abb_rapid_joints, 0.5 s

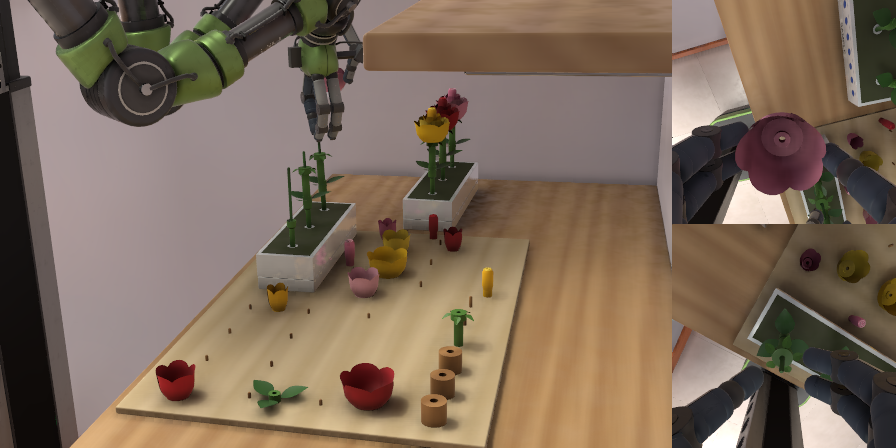R joints -50 26 87 39 -99 115, 377 242 201, 0 0 -100, 60 -80 0, 29, tips 0 -24 145, 12 22 146, -12 22 146. L joints 44 -3 138 38 -110 136, 356 400 262, 0 1 -100, 94 -35 0, 51, tips 0 34 146, 12 -34 146, -12 -34 147. Torso joints 768. Base. Camera 797 -1203 546, -25 91 -32, 97 25 -4
T_ROB_R: MoveAbsJ [-50.3,25.6,87.1,39.0,-99.0,114.8], vmax, fine, tool0;
T_ROB_R: g_MoveTo 29.0;
T_ROB_R: Set_thumb [0.0,-23.8,145.1];
T_ROB_R: Set_index [11.5,22.4,146.0];
T_ROB_R: Set_middle [-11.5,22.2,146.2];
T_ROB_L: MoveAbsJ [44.2,-3.1,137.6,37.9,-109.6,136.4], vmax, fine, tool0;
T_ROB_L: g_MoveTo 51.1;
T_ROB_L: Set_thumb [0.0,34.4,145.6];
T_ROB_L: Set_index [11.5,-33.9,146.2];
T_ROB_L: Set_middle [-11.5,-33.7,146.6];
Set_torso [767.8];
Set_base [0.0,0.0,0.0];

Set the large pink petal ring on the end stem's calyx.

T_ROB_R: MoveAbsJ [-50.4,23.9,83.4,39.2,-94.4,111.6], vmax, fine, tool0;
T_ROB_R: g_MoveTo 29.2;
T_ROB_R: Set_thumb [0.0,-24.0,145.2];
T_ROB_R: Set_index [11.5,22.2,145.9];
T_ROB_R: Set_middle [-11.5,23.1,146.2];
T_ROB_L: g_MoveTo 36.2;
T_ROB_L: Set_thumb [0.0,31.6,145.8];
T_ROB_L: Set_index [11.5,-31.6,146.2];
T_ROB_L: Set_middle [-11.5,-30.2,146.0];
Set_base [-0.1,0.1,0.0];
